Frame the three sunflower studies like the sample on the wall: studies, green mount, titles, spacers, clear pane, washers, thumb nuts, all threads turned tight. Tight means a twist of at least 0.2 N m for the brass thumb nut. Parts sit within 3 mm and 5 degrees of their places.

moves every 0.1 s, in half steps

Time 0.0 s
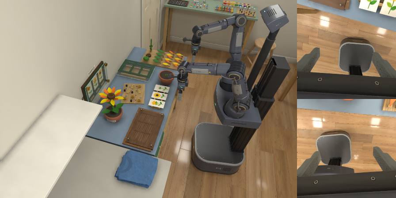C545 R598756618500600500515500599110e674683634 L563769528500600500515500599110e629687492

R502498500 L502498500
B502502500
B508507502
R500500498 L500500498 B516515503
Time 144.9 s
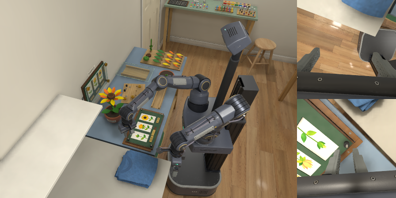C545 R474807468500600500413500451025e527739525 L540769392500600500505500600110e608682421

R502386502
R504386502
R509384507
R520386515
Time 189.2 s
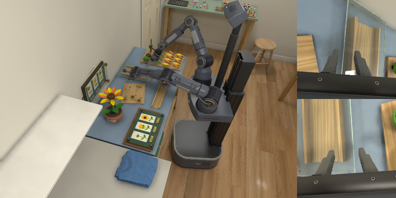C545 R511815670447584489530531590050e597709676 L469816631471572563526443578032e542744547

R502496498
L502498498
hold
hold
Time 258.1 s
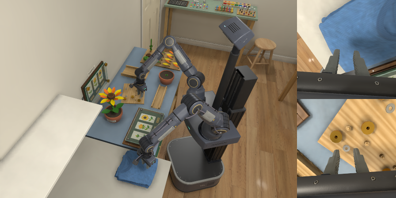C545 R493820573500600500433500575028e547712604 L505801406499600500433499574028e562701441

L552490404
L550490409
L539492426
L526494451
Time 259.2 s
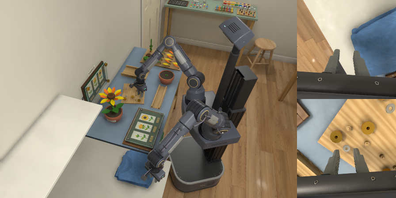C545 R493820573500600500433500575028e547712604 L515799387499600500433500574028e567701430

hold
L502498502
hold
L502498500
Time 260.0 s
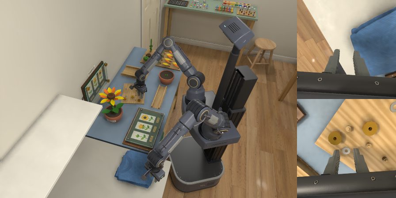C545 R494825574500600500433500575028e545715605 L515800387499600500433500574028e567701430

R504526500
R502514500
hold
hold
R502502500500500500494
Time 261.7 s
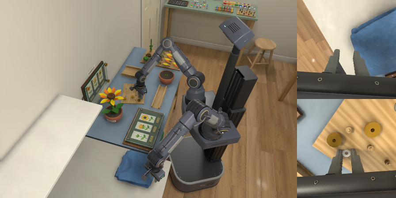C545 R494827574500600500433500574016e544717605 L515800387499600500433499574028e567701430

R502460498
R503438488
R507430475
R511444441
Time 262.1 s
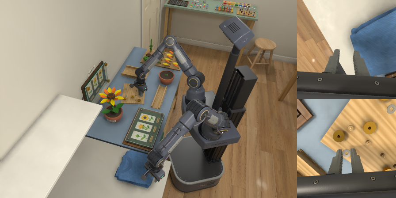C545 R494816571500600500433500574016e548710603 L515799387499600500433500574028e567701430

R517470413e486488470
R519488394e470500464
R519496394
R520498392
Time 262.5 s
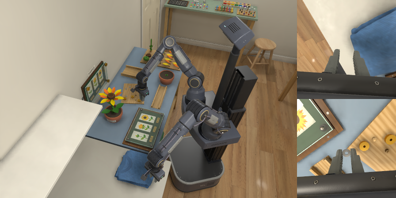C545 R497813554500600500433500574016e544708595 L515800387499600500433500574028e567701430

R520498392
R521500394
R519498396e461514445
R519498394
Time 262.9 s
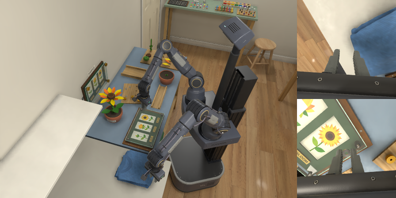C545 R501812529500600500433500574016e536710583 L515800387499600500433500574028e567700430

R519498396
R519500394
R519500394
R520498392e473522422
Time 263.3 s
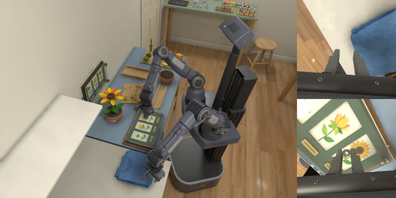C545 R505813506500600500433500574016e529713568 L515800387499600500433500574028e567700430

R519498396e477524423
R519498394e482526417
R519498396e488524416
R519500394e493526414
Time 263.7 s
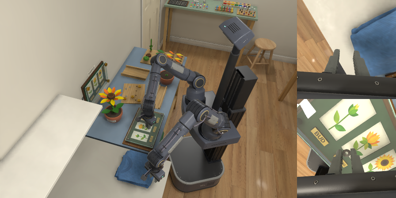C545 R508812484500600500433500574016e526717551 L515800387499600500433499574028e567701430

R519500394e497528411
R519500400e502530416
R518498407e508530420
R513498429e508526438
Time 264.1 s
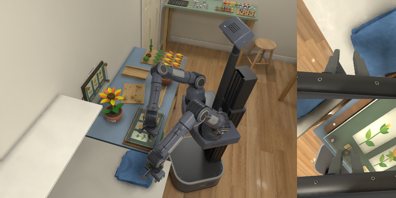C545 R512813464500600501433500574016e526723533 L515800387499600500433499574028e567701430

R510498451
R505498474
hold
hold
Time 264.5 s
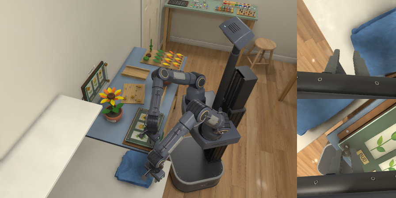C545 R513813455500600500433500574016e527726527 L515800387499600500433499574028e567700430

hold
R502498502
hold
R501498504
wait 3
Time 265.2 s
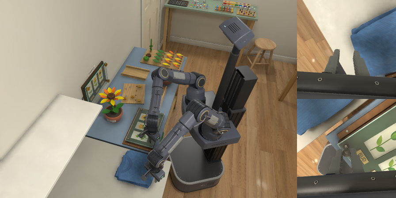C545 R513812455500600500433500574016e527725527 L515800387499600500433499574028e567700430

R502508502
R502518500
R502522502
R502520502
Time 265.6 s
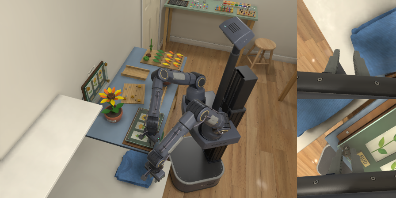C545 R513816455500600500433500574016e527727526 L515800387499600500433499574028e567700430

R502520502
R502518502
R502512502
R502510502500500500510
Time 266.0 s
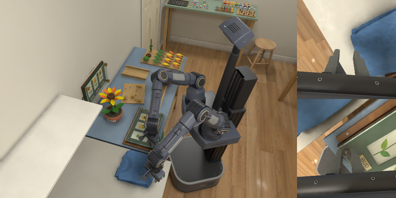C545 R513820455500600500433500574016e526729526 L515800387499600500433499574028e567700430

hold
hold
hold
hold
hold
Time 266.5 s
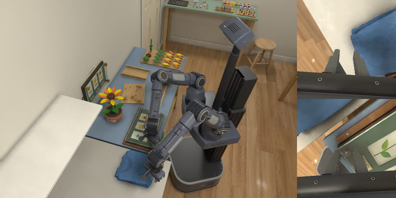C545 R513820455500600500433500574026e526729525 L515800387499600500433499574028e567700430

R499478510
R495462524
R483464556
R473478587e486474577
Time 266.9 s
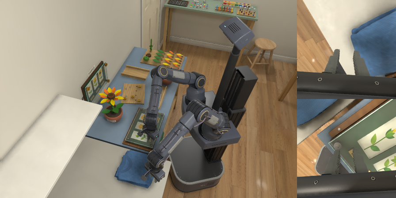C545 R511814463500600500433500574026e526724531 L515800387499600500433499574028e567700430

R469490605e487478589
R468496609e491480590
R468500609e497482586
R468500609e501484587
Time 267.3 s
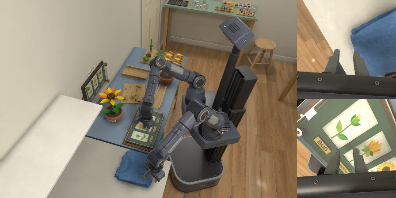C545 R504814485500600500433500574026e524720550 L515800387499600500433499574028e567701430

R468500609e504488583
R469498607
R466500611
R466500609
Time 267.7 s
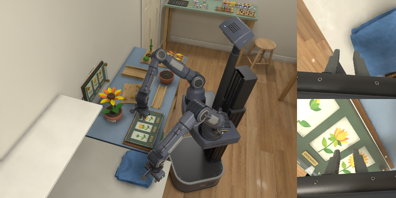C545 R497814508500600500433500574026e526716567 L515800387499600500433499574028e567700430

R469500607
R469500607e519500571
R468500609
R466500609
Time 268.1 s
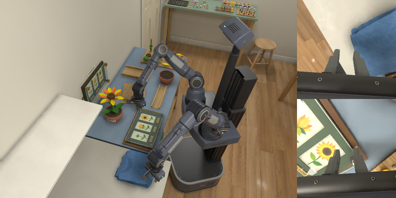C545 R490814530500600500433500574026e531716582 L515800387499600500433499574028e567701430

R464498608
R464500608
R461500606e516514550
R455500603e508522545
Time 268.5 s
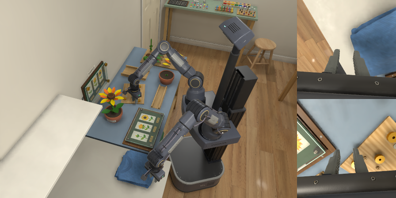C545 R482814553500600500433500574026e535716593 L515800387499600500433499574028e567701430

R448500596
R442502596
R435504589
R438510577
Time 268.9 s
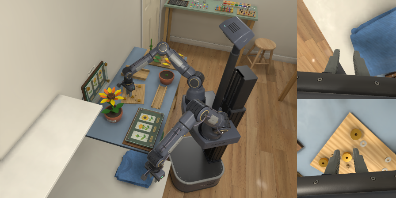C545 R469815572501600500433501574026e535722599 L515800387499600500433499574028e567701430

R453520557
R471528535
R488520517
hold
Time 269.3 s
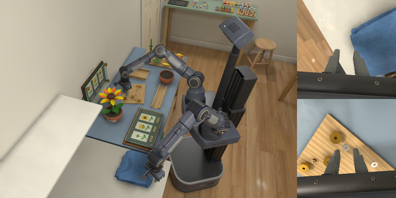C545 R463820579501600500433500574026e532729600 L515800387499600500433500574028e567700430

hold
hold
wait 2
R502498498
R500498496
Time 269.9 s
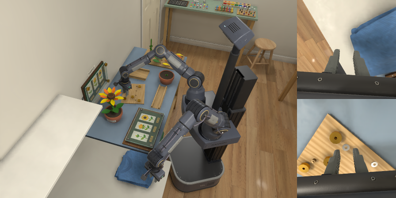C545 R463820578500600500433500574026e532729600 L515800387499600500433500574028e567700430

hold
hold
hold
R504518500
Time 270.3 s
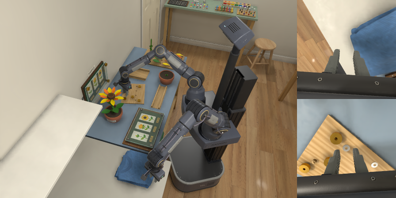C545 R463820578500600500433500574026e531729599 L515800387499600500433500574028e567700430

R504536500
R504538500
R502524498e493522505
R502512498e498514504
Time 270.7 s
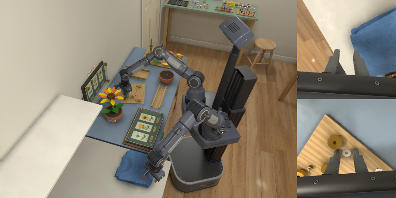C545 R463827578500600500433500574026e530733600 L515800387499600500433500574028e567700430

hold
hold
R502500500500500500494
hold
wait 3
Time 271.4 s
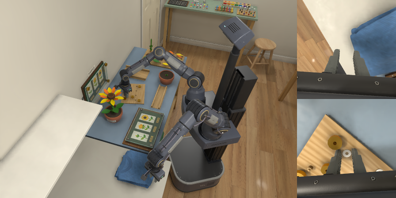C545 R463827578500600500433500574020e530733600 L515800387499600500433500574028e567701430

R502500500500500500494
hold
R502500502500500500494
hold
R502500500
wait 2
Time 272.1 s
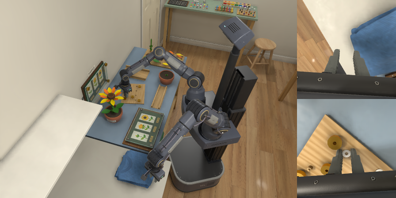C545 R463827578500600500433500574016e530733600 L515800387499600500433500574028e567701430

R502478500
R502454498
R510432483500504500500
R523430463500512500500
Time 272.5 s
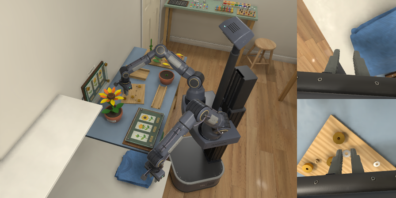C545 R464817576500600500435500576016e532728600 L515800387499600500433500574028e567701430

R536448434500520500500
R549474411500526500500e507460475
R557492398500530500500e502470470
R557496396500532500500
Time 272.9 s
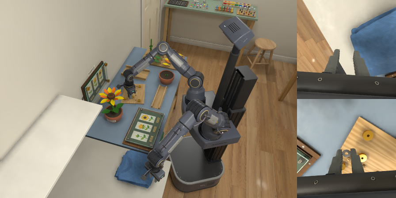C545 R474812557500600501451499587016e534719595 L515800387499600500433500574028e567700430

R557498396498532500500
R557498396498530500500
R555500396500530500500
R552500394500528500500
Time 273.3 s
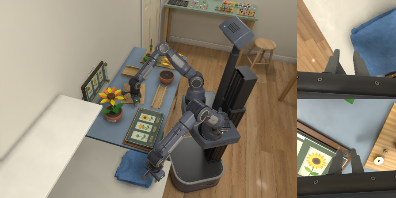C545 R485813536500600501471499596016e533713584 L515800387499600500433500574028e567701430

R540498392500520500500e479500441
R528498389498510500500e471512438
R508498386498498500500e466522429
R492498384500486500500e463532421
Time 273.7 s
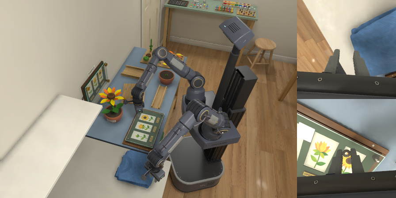C545 R489812512500600500475500597016e528714571 L515800387499600500433500574028e567700430

R475500390500476500500
R467500391500468500500
R461498390498464500500
R459498394498464502500
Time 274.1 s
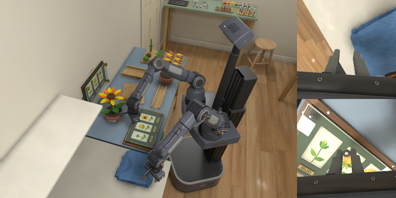C545 R482812489501600500453500588016e522724553 L515800387499600500433499574028e567700430

R457498396500464502500
R460498402500466502500
R469498422500472502500
R478498449498482502500
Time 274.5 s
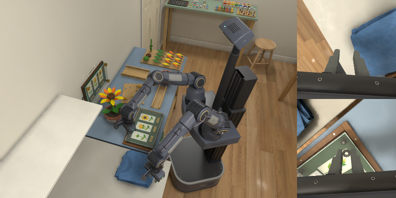C545 R474813470500600501435500576016e520736533 L515800387499600500433499574028e567700430

R489498474498490502500
hold
R502498502500500500500
R501498504
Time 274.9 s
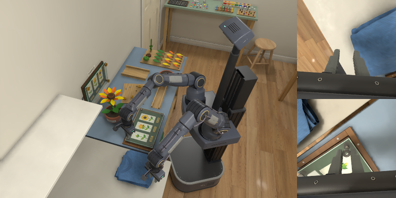C545 R473812468500600500433500574016e521739529 L515800387499600500433499574028e567700430

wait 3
R501500504
R501500506
hold
hold
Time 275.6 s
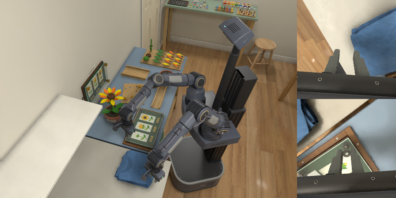C545 R473813468500600500433500574016e521739529 L515800387499600500433499574028e567700430

hold
R502506502
R502516502
R502524502
R502522502
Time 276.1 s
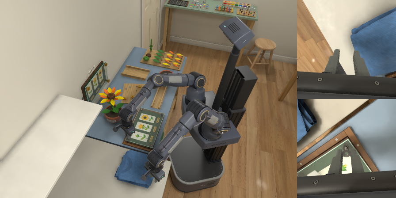C545 R473816469500600500433500574016e520740529 L515800387499600500433499574028e567700430

R502518502
R502516502
R502514502
R502510502500500500510
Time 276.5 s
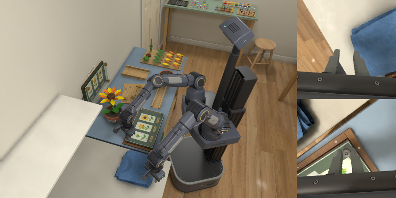C545 R473819468500600500433500574016e520742529 L515800387499600500433499574028e567700430

R502506502
hold
hold
hold
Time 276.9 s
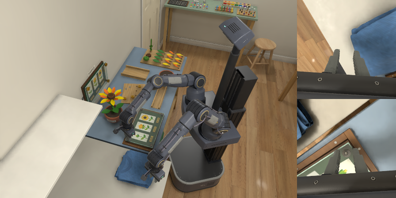C545 R473820468500600500433500574026e520742529 L515800387499600500433499574028e567700430

hold
R507478511500504500500e498490516
R513460524500510500500
R525462556500524502500
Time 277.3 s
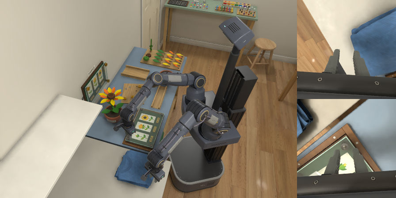C545 R475815472500600500437500578026e520739532 L515800387499600500433499574028e567700430

R542478586500538500500
R549490605500546500500
R551496609500546500500
R544500612500542498500e518450595
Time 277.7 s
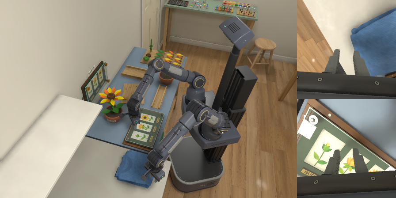C545 R484814493499600500464500593026e522724551 L515800387499600500433499574028e567700430

R536500613500534498500
R520500615500524498500
R508500618500514500500
R491500618500500500500
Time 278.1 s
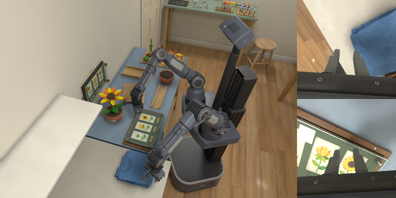C545 R488814517499600500479500598026e527716569 L515800387499600500433499574028e567700430

R480500612500490500500e519500575
R470500613500484498500
R468500615500480498500
R466498611500478500500
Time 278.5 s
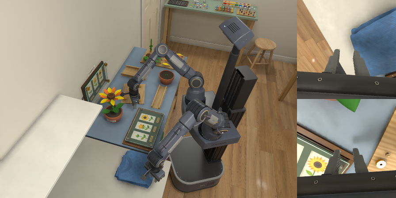C545 R481814540500600500467500594026e531716584 L515800387499600500433499574028e567701430

R466500613500478502500
R466500611500480500500
R466500613502480500500e512522550
R466498611502480500500e510526548
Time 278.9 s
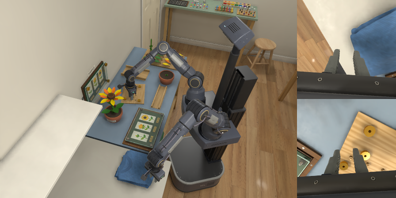C545 R474815563500600500453500588026e535719595 L515800387499600500433499574028e567701430

R466500611500478500500
R466500609500478500500
R464502612500480502500
R467504607502480502500
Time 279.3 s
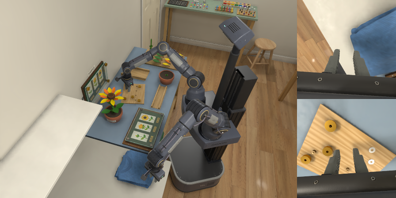C545 R466815587500600499441501581026e537725603 L515800387499600500433500574028e567700430

R471510601502480500500
R476520580502484500500
R486528549500490500500
R495520522
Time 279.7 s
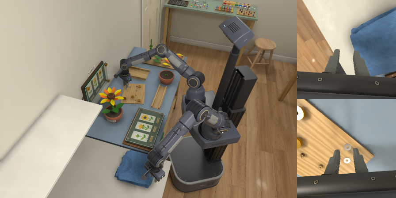C545 R462820601501600499433501574026e535732607 L515800387499600500433500574028e567700430

hold
hold
hold
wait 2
R500498496
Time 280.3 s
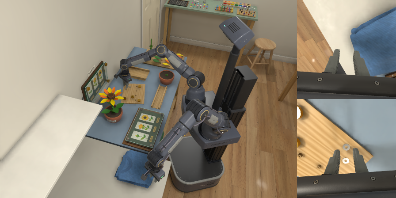C545 R462820601500600500433500574026e535733607 L515800387499600500433500574028e567700430

hold
R500498496
hold
hold
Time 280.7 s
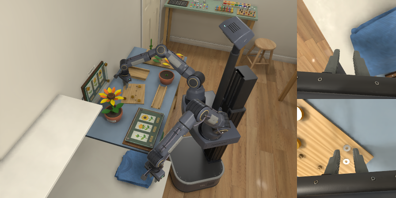C545 R462820601500600500433500574026e535733607 L515800387499600500433500574028e567700430

R502518500e499518506
R502536500
R502538500
R502524500
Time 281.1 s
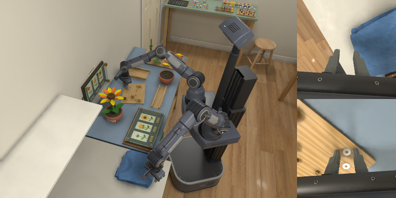C545 R461826601500600500433500574026e534737608 L515800387499600500433500574028e567701430

R504512500
hold
hold
R502500500500500500494
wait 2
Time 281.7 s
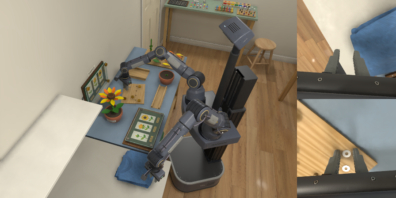C545 R462827601500600500433500574026e534737608 L515800387499600500433500574028e567701430

hold
hold
R502500498500500500494
hold
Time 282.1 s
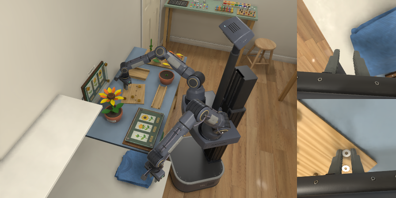C545 R461827601500600500433500574016e534738608 L515800387499600500433500574028e567701430

R502500498500500500494
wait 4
R502480500
R504458499
R509436491
